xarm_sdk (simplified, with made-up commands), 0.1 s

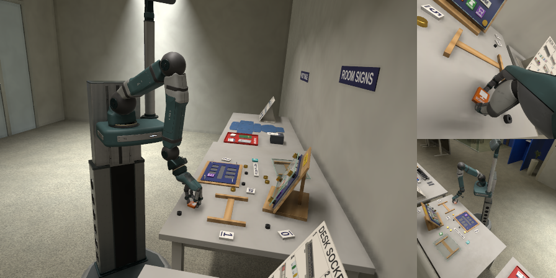R 414 179 15, -1 3 -100, 93 38 0, 18, tips 15 24 124, 16 70 125, 7 44 63. Base. Camera 1313 -355 606, -80 53 -28, 54 84 5
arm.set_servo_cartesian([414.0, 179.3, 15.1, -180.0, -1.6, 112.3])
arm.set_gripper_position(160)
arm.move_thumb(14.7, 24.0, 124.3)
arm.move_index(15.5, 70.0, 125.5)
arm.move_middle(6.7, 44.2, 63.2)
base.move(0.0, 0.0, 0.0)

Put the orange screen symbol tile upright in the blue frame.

arm.set_servo_cartesian([414.1, 177.6, 14.3, -180.2, -10.9, 99.2])
arm.set_gripper_position(31)
arm.move_thumb(16.3, 34.8, 122.3)
arm.move_index(16.2, 59.8, 123.3)
arm.move_middle(6.7, 44.9, 62.9)
base.move(-0.2, 0.0, 0.0)
